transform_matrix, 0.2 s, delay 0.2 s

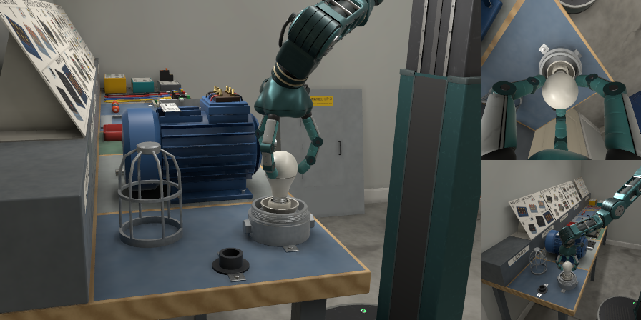R 496 240 133, 0 1 -100, -13 99 1, 56, tips 0 -37 152, 31 18 152, -31 18 152. Base. Camera 928 1007 387, -40 -88 -27, -91 41 2
matrix: -0.992 -0.129 0.004 0.496 -0.129 0.992 0.007 0.240 -0.005 0.006 -1.000 0.133; gripper: 0.056; thumb: 0.000 -0.037 0.152; index: 0.031 0.018 0.152; middle: -0.031 0.018 0.152
base: 0.000 0.000 0.000

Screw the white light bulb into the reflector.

matrix: -0.970 -0.240 -0.027 0.497 -0.242 0.961 0.135 0.239 -0.007 0.137 -0.991 0.135; gripper: 0.066; thumb: 0.000 -0.042 0.152; index: 0.035 0.021 0.152; middle: -0.036 0.020 0.152
